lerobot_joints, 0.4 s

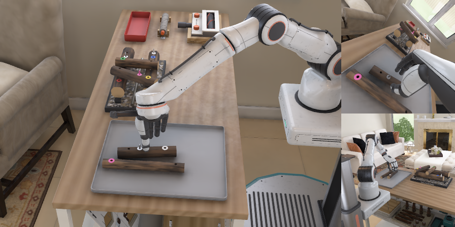R joints -32 52 67 -63 96 97, 677 228 78, -1 0 -100, 13 -99 0, 47, tips 21 32 176, 30 101 178, 5 100 178, -18 101 173, -39 103 155. Torso joints 527. Base. Camera 516 1390 1072, 5 -80 -60, -100 -8 2
{"j1.pos": -31.7, "j2.pos": 51.8, "j3.pos": 67.2, "j4.pos": -63.1, "j5.pos": 96.4, "j6.pos": 96.6, "grip.pos": 34, "thumb_x.pos": 21.5, "thumb_y.pos": 32.4, "thumb_z.pos": 176.1, "index_x.pos": 30.1, "index_y.pos": 100.6, "index_z.pos": 178.0, "middle_x.pos": 5.4, "middle_y.pos": 99.8, "middle_z.pos": 178.0, "ring_x.pos": -17.9, "ring_y.pos": 101.2, "ring_z.pos": 172.7, "little_x.pos": -39.0, "little_y.pos": 103.4, "little_z.pos": 154.9, "t1.pos": 526.9, "forward.pos": 0.0, "left.pos": 0.0, "turn_left.pos": 0.0}

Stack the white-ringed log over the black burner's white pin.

{"j1.pos": -31.5, "j2.pos": 52.3, "j3.pos": 67.7, "j4.pos": -62.4, "j5.pos": 94.9, "j6.pos": 97.7, "grip.pos": 34, "thumb_x.pos": 21.7, "thumb_y.pos": 31.7, "thumb_z.pos": 176.2, "index_x.pos": 30.1, "index_y.pos": 101.1, "index_z.pos": 178.0, "middle_x.pos": 5.4, "middle_y.pos": 100.3, "middle_z.pos": 178.0, "ring_x.pos": -17.9, "ring_y.pos": 101.2, "ring_z.pos": 172.6, "little_x.pos": -39.0, "little_y.pos": 103.5, "little_z.pos": 154.9, "t1.pos": 526.8, "forward.pos": 0.0, "left.pos": 0.0, "turn_left.pos": 0.0}
